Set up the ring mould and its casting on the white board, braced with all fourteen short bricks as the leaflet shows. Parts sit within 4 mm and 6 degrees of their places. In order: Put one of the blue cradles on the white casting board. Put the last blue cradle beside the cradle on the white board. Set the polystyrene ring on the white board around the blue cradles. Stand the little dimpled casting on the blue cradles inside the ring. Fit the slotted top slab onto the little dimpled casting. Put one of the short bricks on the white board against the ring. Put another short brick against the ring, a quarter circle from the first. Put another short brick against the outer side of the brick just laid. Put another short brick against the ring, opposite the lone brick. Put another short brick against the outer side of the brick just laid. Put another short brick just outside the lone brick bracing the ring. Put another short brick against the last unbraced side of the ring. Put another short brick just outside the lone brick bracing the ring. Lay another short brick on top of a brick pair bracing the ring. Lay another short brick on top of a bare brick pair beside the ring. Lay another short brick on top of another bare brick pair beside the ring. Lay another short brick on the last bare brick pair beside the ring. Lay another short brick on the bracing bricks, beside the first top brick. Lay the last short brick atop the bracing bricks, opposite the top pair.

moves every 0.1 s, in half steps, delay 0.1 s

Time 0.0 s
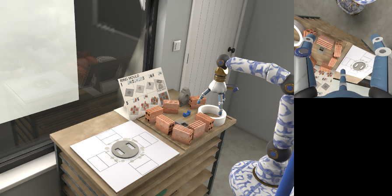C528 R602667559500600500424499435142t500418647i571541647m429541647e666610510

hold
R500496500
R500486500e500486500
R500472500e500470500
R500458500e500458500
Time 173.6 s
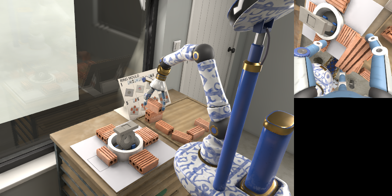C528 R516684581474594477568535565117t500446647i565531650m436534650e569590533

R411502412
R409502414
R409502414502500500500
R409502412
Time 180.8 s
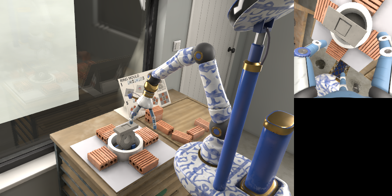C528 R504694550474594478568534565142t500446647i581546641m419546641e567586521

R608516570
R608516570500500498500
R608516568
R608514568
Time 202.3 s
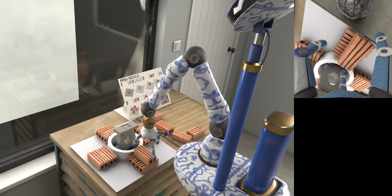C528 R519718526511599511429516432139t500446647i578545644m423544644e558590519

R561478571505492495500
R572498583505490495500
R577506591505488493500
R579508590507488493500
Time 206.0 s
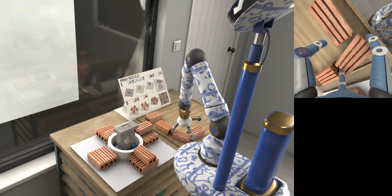C528 R575734591517594530451535420116t500446647i565532650m436533649e564599543

Rm522497503
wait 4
R502500498
hold
hold
R502482500
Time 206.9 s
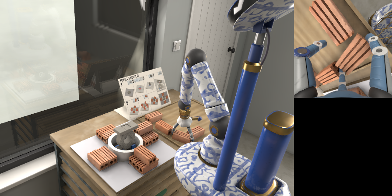C528 R575734591517594530451535420116t500446647i566532650m436533649e564599543

R502466500
R502458498500500500500
R500460498
R498474498
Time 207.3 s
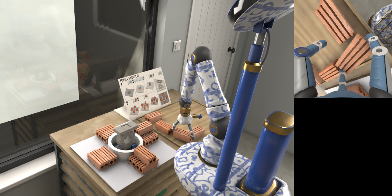C528 R575730591518594530451535420117t500446647i566532650m436533650e571595541

hold
hold
R500498500
hold
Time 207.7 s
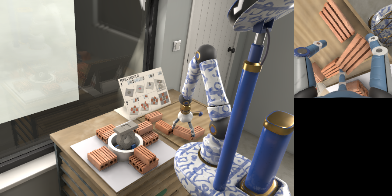C528 R575725590518594530451535420117t500446647i566532650m436533650e574592540

hold
hold
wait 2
R500500500
hold
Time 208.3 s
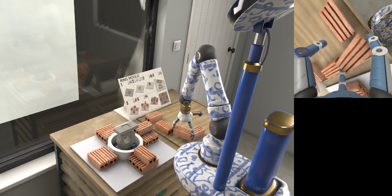C528 R575725590518594530451535420117t500446647i566532650m436533650e574592540

hold
hold
R498466498
R493430497500502500500
R483402487500508500500
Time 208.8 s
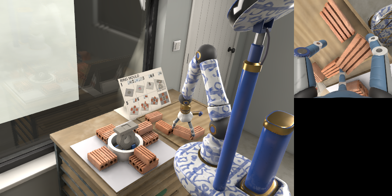C528 R575723591518594530451535420117t500446647i566532650m436533650e576591539

R467392476500514500500
R443400460500528500500
R426418446498542500500
R410442437498548500500
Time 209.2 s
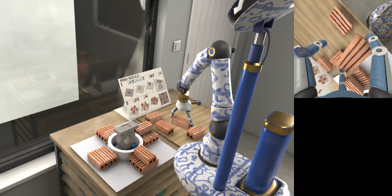C528 R569703585521593529443536426117t500446647i566532650m436533650e584582523

R402460430498550500500
R398472427498550500500
R395476425498548500500
R395478425498548500500
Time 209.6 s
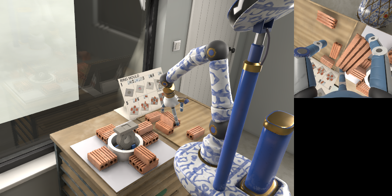C528 R549693570529594519420535451117t500446647i566532650m436533650e579582519

R395480425498548500500
R398480427498548502500
R398480427498548502500
R398478427500548502500
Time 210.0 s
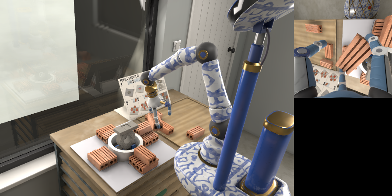C528 R531690556534594509410535476117t500446647i566532650m436533650e568586521

R395480425500546500500
R395480425498546502500
R396480427498546502500
R396480429498546502500
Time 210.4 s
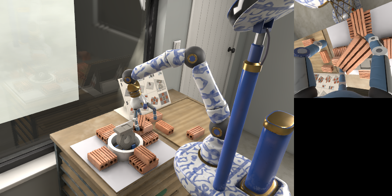C528 R509686540535593498407535508117t500446647i566532650m436533650e556591522

R394482430498546502500
R394486430500546502500
R396496429500546502500
R401520432500546502500
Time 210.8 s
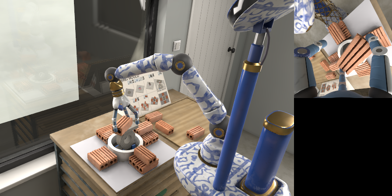C528 R485681523532594485416535541117t500446647i566532650m436533649e542601520

R410550439501544504500
R432582455499536504500
R458606472499526504500
R479616488500514502500
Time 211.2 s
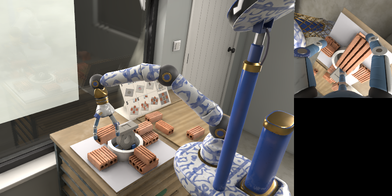C528 R467691510526594476432535564117t500446647i566532650m436533650e529614517

R493610495
R500586498
R502556500
R502528502
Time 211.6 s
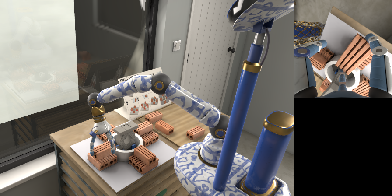C528 R464714509525593475436536568117t500446647i566532650m436533650e523624518

hold
hold
R500496500
hold
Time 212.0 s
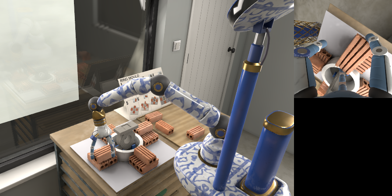C528 R464717509524594475436535568117t500446647i566532650m436533650e523625518

R500498500500500502500
hold
R500496500
hold
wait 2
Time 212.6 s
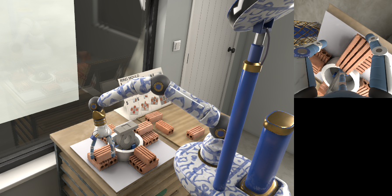C528 R464717509524594475435535568117t500446647i566532650m436533650e523625518

R500496500
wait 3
R505504505502498502500
R510510510
R510512510502498502500
R506510509
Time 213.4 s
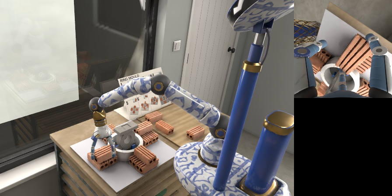C528 R465719509524594476435534568117t500446647i566532650m436533650e523624519

R503504504500500502500
hold
hold
hold
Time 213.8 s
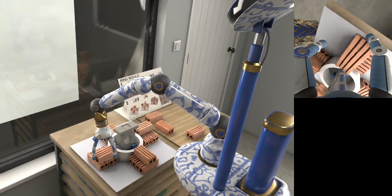C528 R466720510523594476434533568117t500446647i566532650m436533650e523624519

hold
Ri508505497m493504498
Ri513508495m488507496
Ri516509493m485509494
R500502500i514509492m486509493
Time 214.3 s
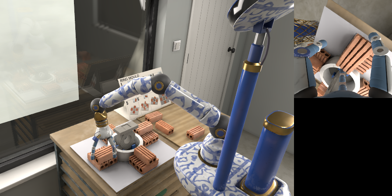C528 R466720510523594476434533568129t500446647i574537647m429538647e523624519

Ri507507495m490508494
Ri501505498m496505497
Ri498503499m500502499
Rm501501499
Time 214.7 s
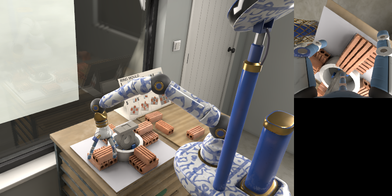C528 R466720510523594476434533568142t500446647i583545641m417547641e523624519

Rm501500499
hold
Ri500501500
hold
R500496500
R500476502
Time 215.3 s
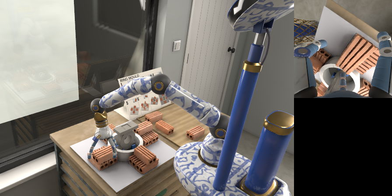C528 R466720510523594476434533568142t500446647i581547641m419546641e523624519

R500452502
R500420500
R500394500
R505378505500500498500
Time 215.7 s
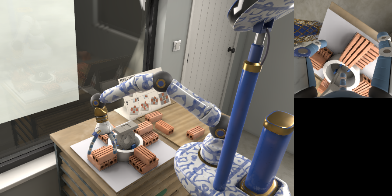C528 R465711511522595476434533568142t500446647i581547641m419546640e526619518

R513382516500504498500
R540424547500520498500
R569472578500536498500
R585506597498546498500
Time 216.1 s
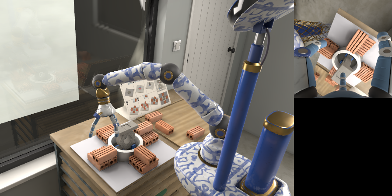C528 R469689515521595475438532572142t500446647i581547641m419546640e534609519

R586518601498552498500e566460546
R586524601500554498500
R586526601500552498500
R585526599500552498500
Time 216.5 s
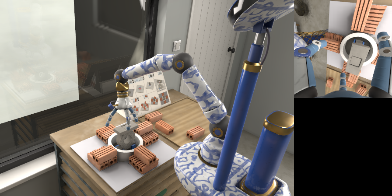C528 R484691533512594469464534587142t500446647i581547641m419546640e548599527

R584524602500552498500
R584524602502552498500
R582524602502552500500
R581526600500552500500
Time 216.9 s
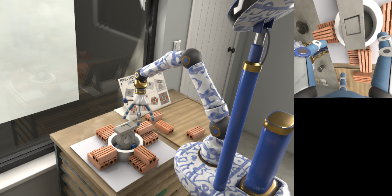C528 R503697557499594466504534594142t500446647i581547641m419546640e558596534

R583526600500552500500
R583524600500550500500
R581524600502550500500
R582526602502550498500
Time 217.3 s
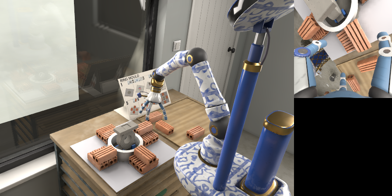C528 R520703579486594468538535586142t500446647i581547641m419546640e565598543

R577532597500548498500
R560556576500538500500
R543580551502526500500
R521576524
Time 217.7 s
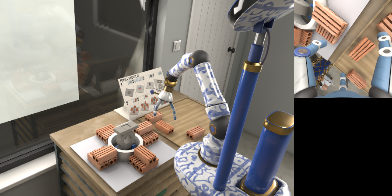C528 R535711599477594474565535568142t500446647i581547641m419546640e570604553

R505556507
R500530500
R500512498
hold
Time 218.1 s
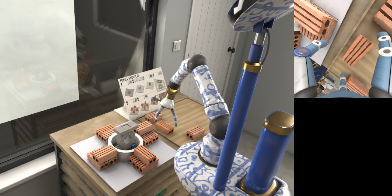C528 R538723602476594476568534565142t500446647i581547641m419546640e570611559

hold
hold
R502524500500500502500
R502548500503500504500
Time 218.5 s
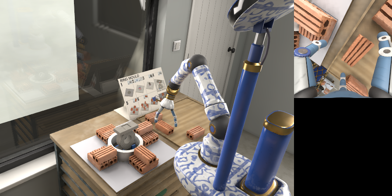C528 R538723602476594476568534565142t500446647i581547641m419546640e570611559

R502554500
R502542500500498502500
R502524500
R500508500
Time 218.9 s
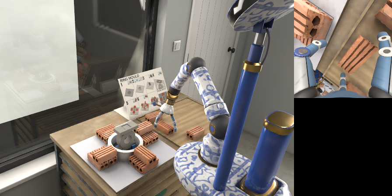C528 R538733602474594476567535565142t500446647i581547641m419546640e570616562

hold
hold
Ri495497503m506497504
Ri492495504m512493506
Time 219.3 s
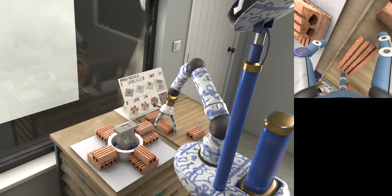C528 R538734602474594476567535566142t500446647i581547641m419546640e570617563

Ri482490508m518490508
Ri481489508m519489507
Ri481489506m519489505
Ri481489505m519489504
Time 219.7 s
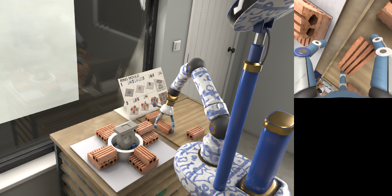C528 R538734602474594477567535566122t500446647i567539648m434538648e570617563

Ri480491504m520491504
Ri481494504m519495503
Ri481496503m519498503
hold
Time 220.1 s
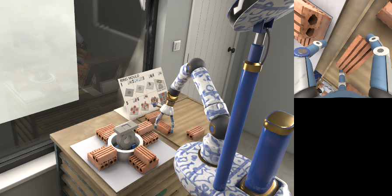C528 R538734602474594476567535566116t500446647i565533649m436532649e570617563

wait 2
R500484500
R500470500
R500462500
R502462500
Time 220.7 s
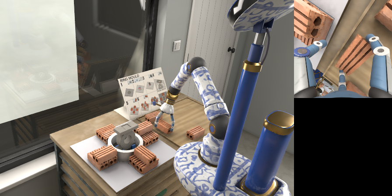C528 R538731602474594476567535566116t500446647i565533649m436532649e571615562

R502472500
hold
hold
hold
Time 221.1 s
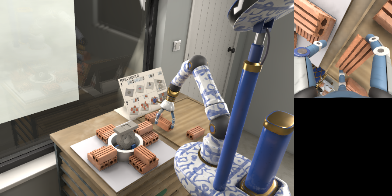C528 R538726602474594476567535566116t500446647i565533649m436532649e571612560

R500498500
hold
R500500500
hold
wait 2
